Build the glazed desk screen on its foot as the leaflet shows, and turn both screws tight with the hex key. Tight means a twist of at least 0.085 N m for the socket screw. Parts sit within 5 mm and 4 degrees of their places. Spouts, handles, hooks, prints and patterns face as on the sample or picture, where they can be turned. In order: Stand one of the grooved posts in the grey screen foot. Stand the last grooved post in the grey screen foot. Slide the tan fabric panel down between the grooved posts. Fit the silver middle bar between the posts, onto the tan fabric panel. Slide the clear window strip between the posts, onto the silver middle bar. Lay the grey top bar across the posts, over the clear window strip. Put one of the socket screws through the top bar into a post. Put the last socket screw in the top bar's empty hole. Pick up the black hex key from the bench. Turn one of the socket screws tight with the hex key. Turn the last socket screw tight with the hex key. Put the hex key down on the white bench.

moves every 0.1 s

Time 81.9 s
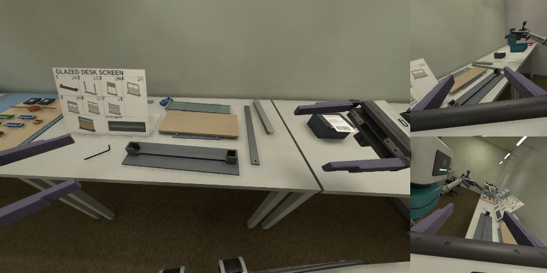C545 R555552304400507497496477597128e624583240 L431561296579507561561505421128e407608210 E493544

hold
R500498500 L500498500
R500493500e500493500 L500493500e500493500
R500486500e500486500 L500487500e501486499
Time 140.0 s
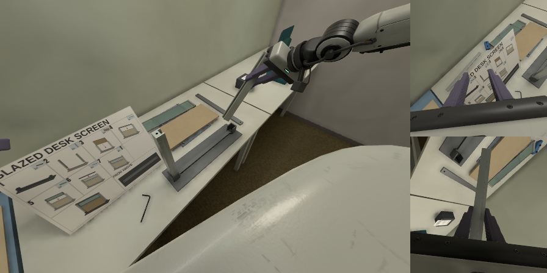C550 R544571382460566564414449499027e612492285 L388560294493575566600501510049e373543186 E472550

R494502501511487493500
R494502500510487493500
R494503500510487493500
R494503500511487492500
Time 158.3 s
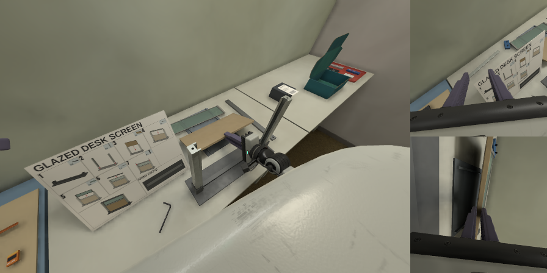C550 R525629360448536577481407530011e596602242 L388560294493575566600501510049e373543186 E472550

R500487500
R500476500
R500468500
R499465500
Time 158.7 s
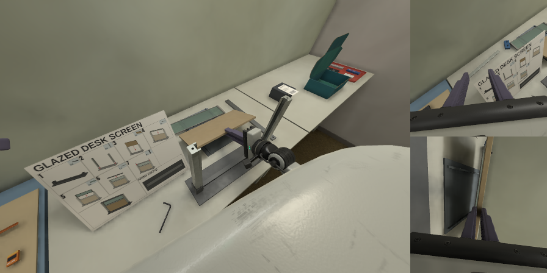C550 R525620360448537577480407531011e596602242 L388560294493575566600501510049e373543186 E472550

R499466500
R500474500
R500484500
R500492501
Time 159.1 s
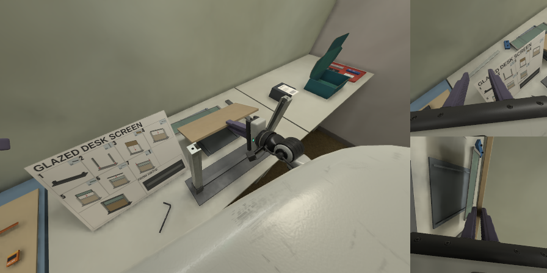C550 R525609360448537577480407531011e596603244 L388560294493575566600501510049e373543186 E472550

R500497500
hold
hold
R504497502499499499500
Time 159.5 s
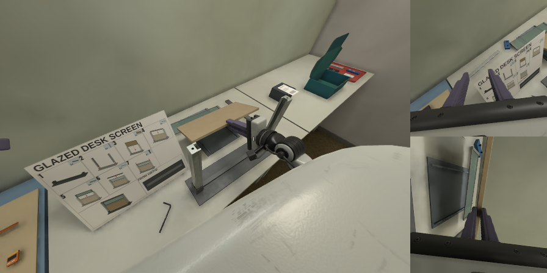C550 R525608360448536577481407531011e596603244 L388560294493575566600501510049e373543186 E472550

R510494504497497496500
R518487505494496492500
R524480505492495490500
R524472504491495488500
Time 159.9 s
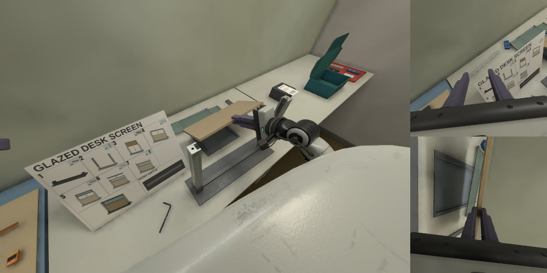C550 R533602362448549570469413538011e608595256 L388560294493575566600501510049e373543186 E472550

R522466504490496487500
R518459505489497488500
R514453505490498489500
R509450504491499489500
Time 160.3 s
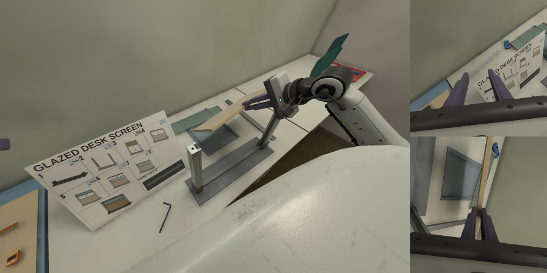C550 R541585364456569557451428549011e619575280 L388560294493575566600501510049e373543186 E472550

R505449504491500490500
R503448502492501491500
R502448500492501492500
R500449497491501492500
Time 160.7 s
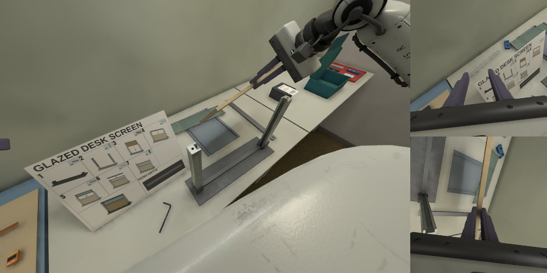C550 R543562364467582546442444559011e622538296 L388560294493575566599501510049e373543186 E472550

R498449493490502491500
R495449487490503491500e474421500
R492452480489503491500
R491458472487503492500
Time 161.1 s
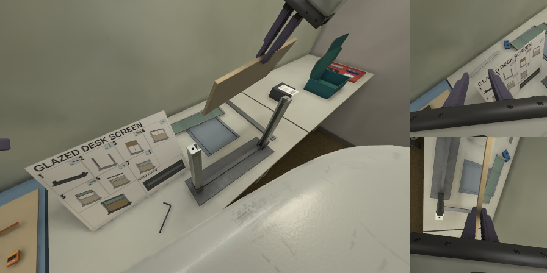C550 R541540359481593532438464570011e612501296 L388560294493575566599501510049e373543186 E472550

R490463465486504492500
R489470458486505492500
R489476454486505492500
R490486456487505494500
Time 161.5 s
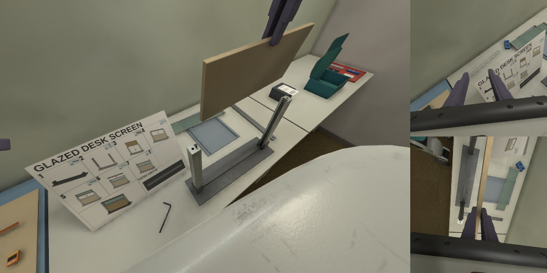C550 R536526341494599511441488580011e598484293 L388560294493575566599501510049e373543186 E472550

R491496462489504496500
R494506475493503497500
R497513487
R499514495499500500500
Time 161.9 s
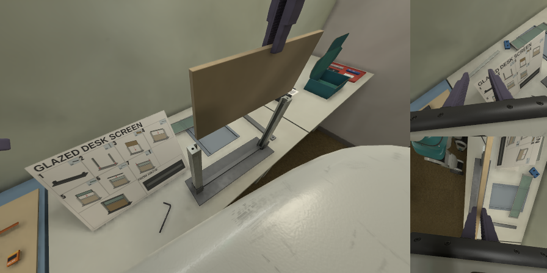C550 R533528329500600500444500583011e596481292 L388560294493575566600501510049e373543186 E472550

R500510499
R500505500
R500502500
hold
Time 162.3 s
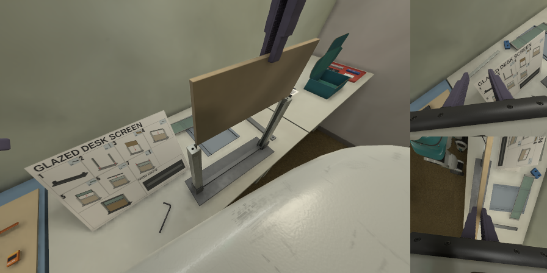C550 R533531328499600500444500583011e597482293 L388560294493575566600501510049e373543186 E472550

R500499500499500500500
hold
hold
R500500500
hold
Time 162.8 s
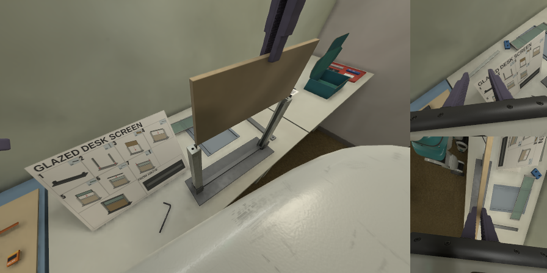C550 R533531329499600499444500583011e596482293 L388560294493575566600501510049e373543186 E472550

hold
R500502501
R500504501
R500506501500501499500
R499509501
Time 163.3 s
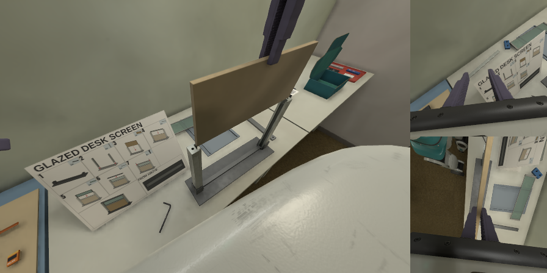C550 R533532329500600499444501583011e596483293 L388560294493575566600501510049e373543186 E472550

R499511501
R500513500
R501519500
R500526500
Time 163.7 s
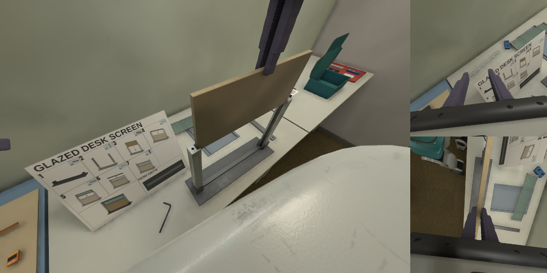C550 R533539329500600499445501583011e598484294 L388560294493575566600501510049e373543186 E472550

R500532500e508513508
R500535500
R500536500
R500536500
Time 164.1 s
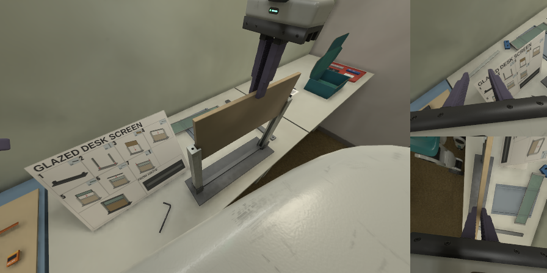C550 R533554329500600499445501583011e601490298 L388560294493575566600501510049e373543186 E472550

R500536500
R501536500
R501537500
R500537500
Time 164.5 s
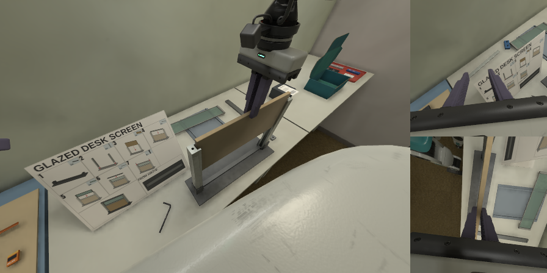C550 R533569329500600499445501583011e602494301 L388560294493575566600501510049e373543186 E472550

R500536500
R500536500
R500536500
R500536500
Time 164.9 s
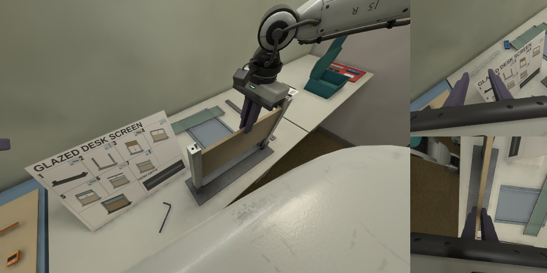C550 R533586329500600499445501583011e600498306 L388560294493575566600501510049e373543186 E472550

R501534500
R501531500
R500524500
R500517500
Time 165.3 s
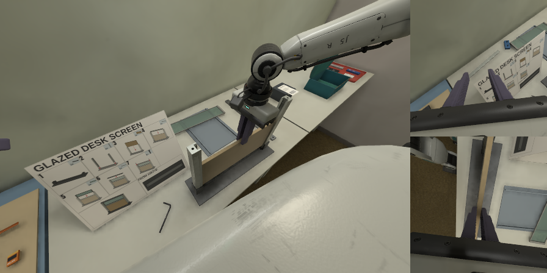C550 R533600329500600499445501583011e597501310 L388560294493575566600501510049e373543186 E472550

R500510500
R500504500
R501502500
hold
hold
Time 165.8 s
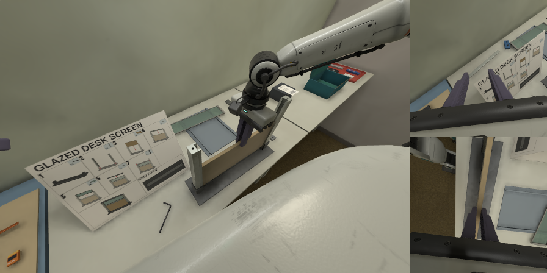C550 R533604329500600499445501583011e597501311 L388560294493575566600501510049e373543186 E472550

R500502500500500500523
hold
hold
hold
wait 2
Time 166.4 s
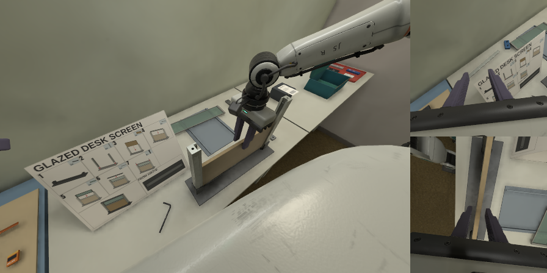C550 R533604329500600499445501583034e596501311 L388560294493575566600501510049e373543186 E472550

hold
hold
hold
R500496500
R500490500
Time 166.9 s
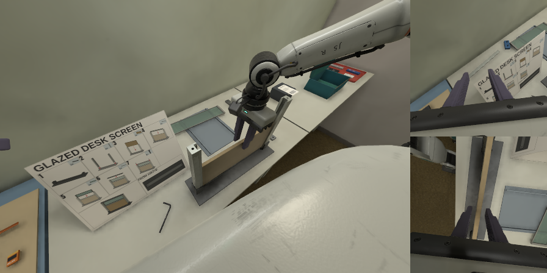C550 R533604329500600499445501583034e597501311 L388560294493575566600501510049e373543186 E472550

R500482500e507499494
R500474501
R500470500
R500468500
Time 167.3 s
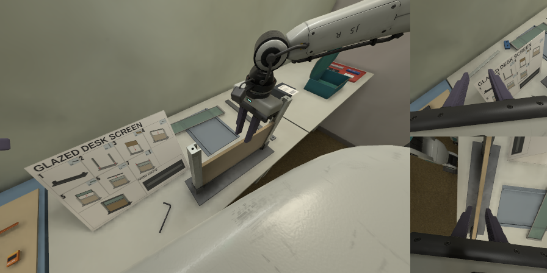C550 R533593329500600499445500583034e600500307 L388560294493575566600501510049e373543186 E472550

R500469500
R500472500
R500480500
R500488500
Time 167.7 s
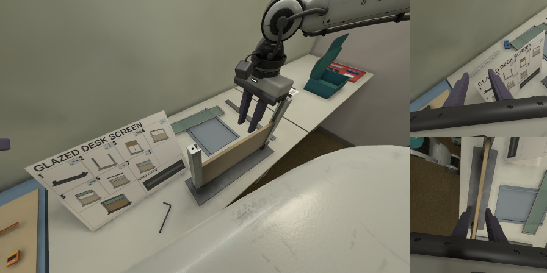C550 R533581329500600499445501583034e601497304 L388560294493575566600501510049e373543186 E472550

R500495500
R500499500
hold
hold
R500500500 B499500496
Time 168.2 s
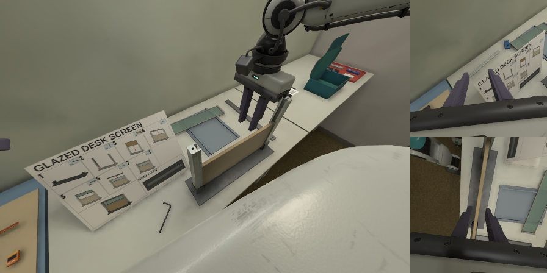C550 R533580329500600499445501583034e601496304 L388560294493575566600501510049e373543186 E472550

B498500486
B496500472
R501500500 L501500501 B494500459
R502500500 B493500447
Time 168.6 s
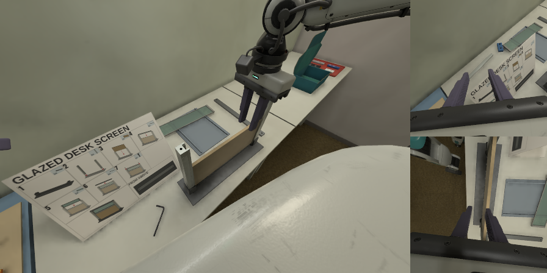C550 R533580329500600499445501583034e600496306 L388560295493575566600500510049e373543183 E472550

B492501438
L501500501 B491501432
R500500499 B490501429
B491500429
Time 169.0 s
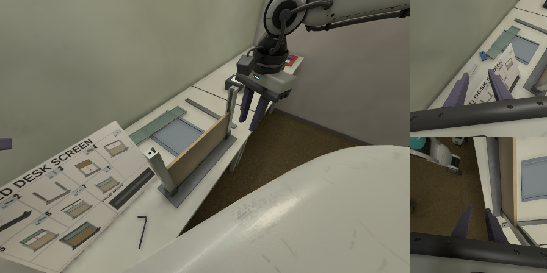C550 R534580329500600499445501583034e599497306 L388560295493575566600500510049e373544183 E472550

B491500433
B492501440
B493501449
L499500499 B495500460
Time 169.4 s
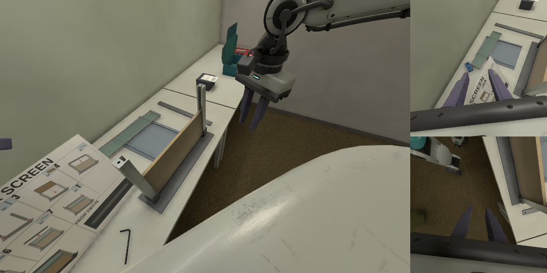C550 R534580329500600499445501583034e601497305 L388560295493575566599501510049e373544185 E472550

L499500499 B497500474
R499500501 B499500488
L499500499
hold
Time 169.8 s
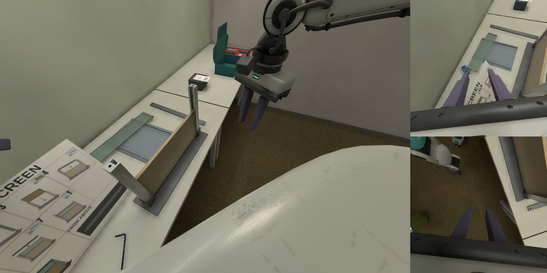C550 R533580329500600499445501583034e602496303 L388560294493575566599501510049e373544186 E472550

hold
L500500500
hold
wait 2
E513500
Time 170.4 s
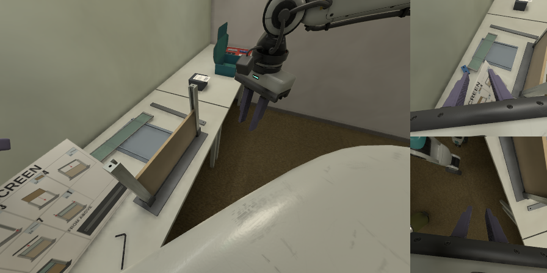C550 R533580329500600499445501583034e602496303 L388560294493575566600501510049e373543186 E472550

E539500
E573500
E603500
E622500
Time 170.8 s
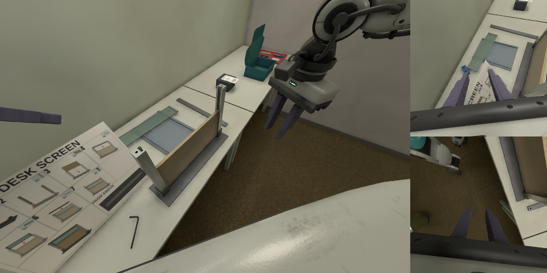C550 R557580317500600499468501595034e616496275 L407560321510575566599501484049e365543220 E487550

E627500
E616500
E590500
E554500
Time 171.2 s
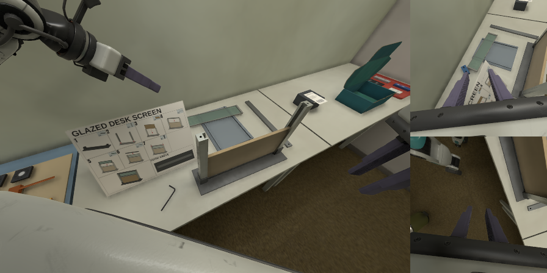C550 R592580278499600499518501598034e622496212 L463560355541575552578501438049e377543288 E516550

hold
hold
hold
hold
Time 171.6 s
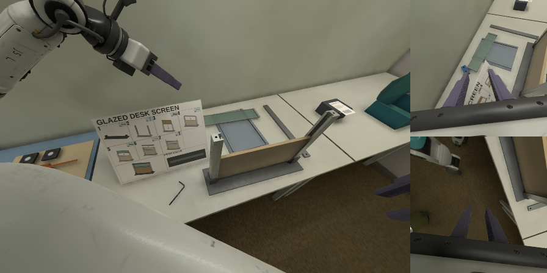C550 R595580270499600499527501596034e620496201 L474560358545575548572501431049e382543298 E521550

hold
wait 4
R501498504502500500500 L498504506500501500494
R503495510505500500500 L495510514500502500500
R505491518510501501500 L490518524500503499500
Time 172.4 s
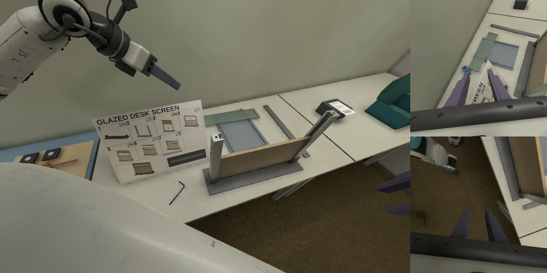C550 R596578273499600505527495596034e620497201 L473563362547575547571500429043e382544298 E522550

R506488524514502501500 L484525533500504499500
R507486527516502500500 L480530535501505499500
R508485529517501500500 L477533534501506499500
R508484530517501501500 L473535531501506500500
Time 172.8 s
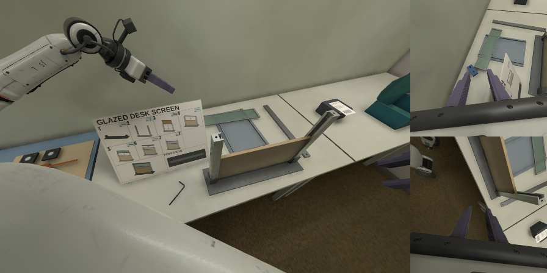C550 R600572285498596529530472591034e622501195 L463577378552574543565500424043e380546295 E522550

R508484530517502501500 L471536528501506500500
R508484530518502501500 L469536524501506499500
R508483530518501500500 L467537520501506499500
R508483528517501500500 L465537515502506500500
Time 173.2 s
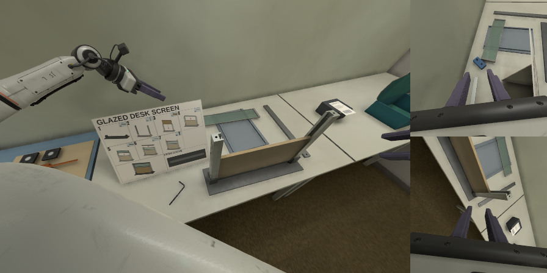C550 R603564299498584554532450580034e624507191 L449593388557573539557499418043e379549293 E522550

R507485525515501501500 L463537510501506500500
R505489518511501501500 L461536505501506500500
R503493512507501500500 L460536500501506500500
R501497506 L459535496501506499500
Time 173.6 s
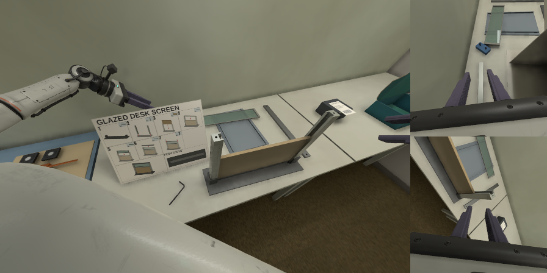C550 R605560306498576565534439572034e626511189 L431610389561572534549500413043e379552292 E522550

R500499501 L459534493501506499500
L459533488501506500500
L460532485501506500500
L462530483501505500500
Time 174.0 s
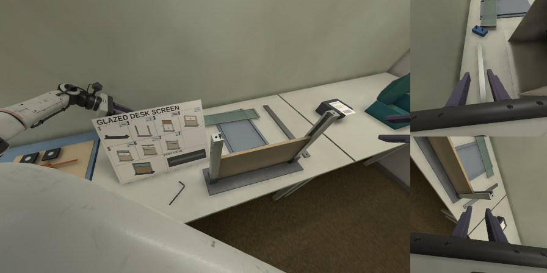C550 R605560306498576565534439572034e626511189 L415622384564570530542500409043e380557291 E522550

L467530483500504500500
L480528488500503501500
L494526494500502501500
L502521499
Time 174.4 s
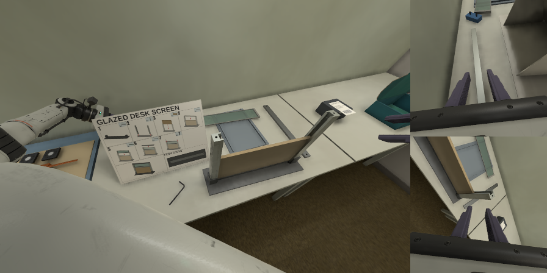C550 R605560306498576565534439572034e626511189 L406636379566570527538501407043e383563293 E522550

L505513502
L504506502
hold
hold
hold
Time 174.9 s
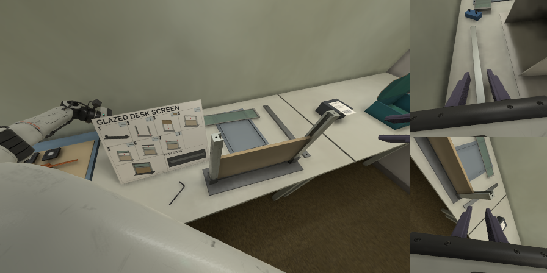C550 R605560306499576565534439572034e626511189 L408639379565571527538501407043e385565294 E522550

hold
hold
L500503501
L501506502
L503508503
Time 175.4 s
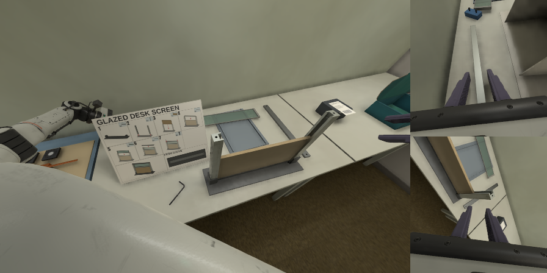C550 R605560306499576565534439572034e626511189 L408640380565571527538501407043e386566295 E522550

L505510504500500499500
L505510503
L505508503
L503506502
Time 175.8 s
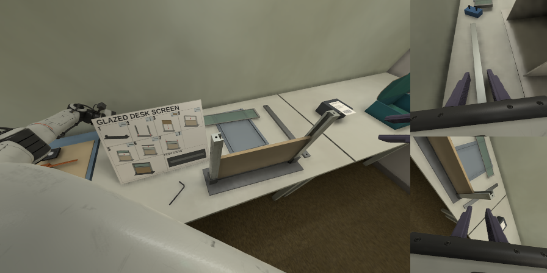C550 R605560306499576565534439572034e626511189 L410644381566570527538500407043e390569298 E522550

L503503501
L501501501
hold
hold
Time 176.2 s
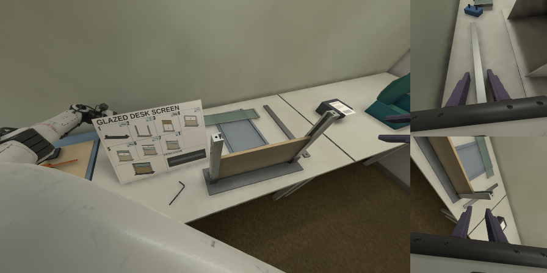C550 R605560306499576565534439572034e626511189 L410645381566570527538500407043e391569298 E522550

L500500500500500500460
L500500500500500500460
L500500500500500500460
hold
L500500500500500500471
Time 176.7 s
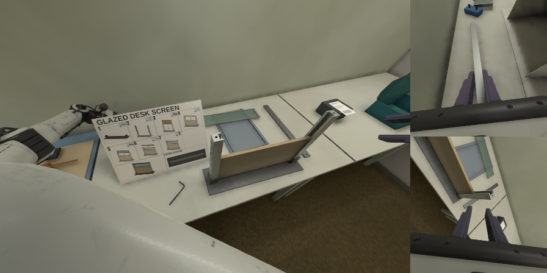C550 R605560306499576565534439572034e626511189 L410645381566570527538500407021e391569298 E522550

hold
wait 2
L500494500
L500488500
L499477500
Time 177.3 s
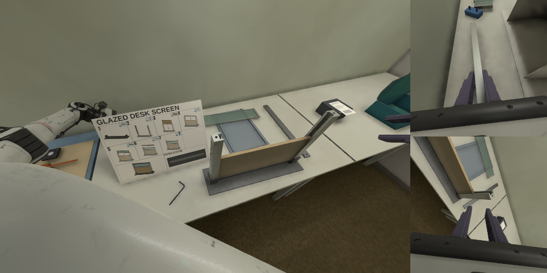C550 R605560306498576565534439572034e626511189 L410642381566571527538500407021e389568297 E522550

L499469499
L498464498
L501463498499501499500
L509461499498501498500
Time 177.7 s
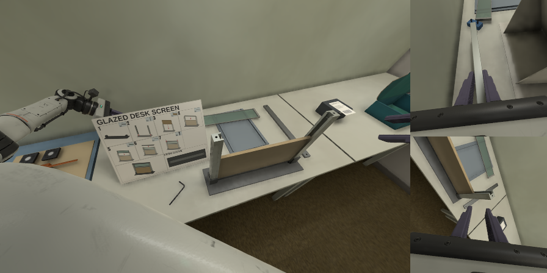C550 R605560306499576565534439572034e626511189 L411626381566571526537499407021e382560293 E522550

L518460499497500497500
L527459498496500497500
L533458498495501496500
L535458498495501496500
